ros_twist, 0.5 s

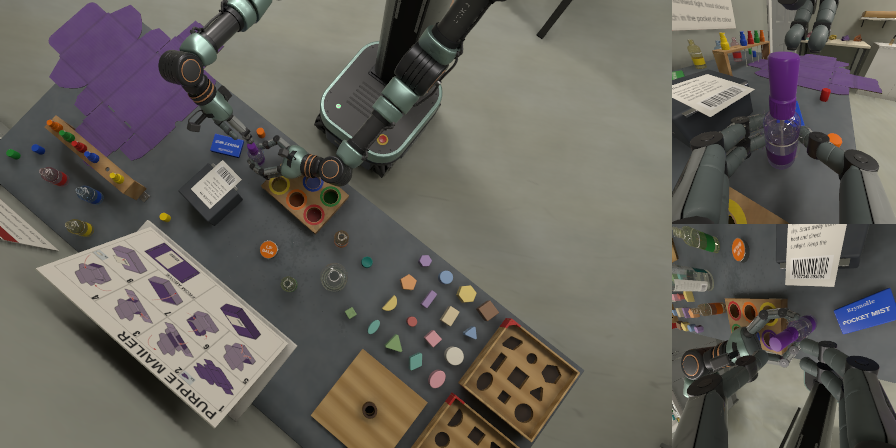R 623 -55 165, -1 50 -86, 0 -86 -50, 34, tips 0 -26 145, 12 25 146, -12 25 146. L 621 -23 67, 32 -88 -34, -94 -34 -1, 31, tips 0 22 144, 12 -26 147, -12 -26 147. Base. Camera 805 388 1303, -13 -10 -99, -63 78 0

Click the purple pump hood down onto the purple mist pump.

right_twist: {linear: {x: 0.000, y: 0.000, z: 0.000}, angular: {x: 0.00, y: 0.00, z: 0.00}}
right_gripper: {position: 0.035}
right_thumb: {thumb_x: 0.000, thumb_y: 0.000, thumb_z: 0.000}
right_index: {index_x: 0.000, index_y: 0.000, index_z: 0.000}
right_middle: {middle_x: 0.000, middle_y: 0.000, middle_z: 0.000}
left_twist: {linear: {x: 0.000, y: 0.000, z: 0.000}, angular: {x: 0.00, y: 0.00, z: 0.00}}
left_gripper: {position: 0.016}
left_thumb: {thumb_x: 0.000, thumb_y: 0.000, thumb_z: 0.000}
left_index: {index_x: 0.000, index_y: 0.000, index_z: 0.000}
left_middle: {middle_x: 0.000, middle_y: 0.000, middle_z: 0.000}
cmd_vel: {linear: {x: 0.000, y: 0.000}, angular: {z: 0.000}}
